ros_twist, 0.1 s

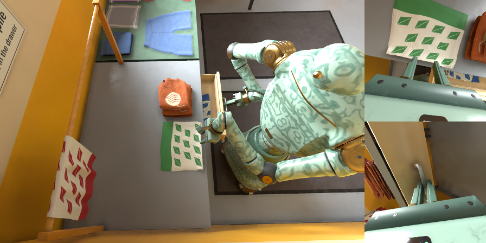R 193 -315 721, 76 -32 -56, -52 20 -83, 10. L 470 -113 909, 35 -13 -93, -38 -93 -1, 40. Base. Camera 695 180 1896, -15 -38 -91, -92 39 -1

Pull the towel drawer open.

right_twist: {linear: {x: -0.101, y: 0.040, z: 0.000}, angular: {x: 0.00, y: 0.00, z: 0.00}}
right_gripper: {position: 0.005}
left_twist: {linear: {x: 0.000, y: 0.000, z: 0.000}, angular: {x: 0.00, y: 0.00, z: 0.00}}
left_gripper: {position: 0.040}
cmd_vel: {linear: {x: 0.000, y: 0.000}, angular: {z: 0.00}}
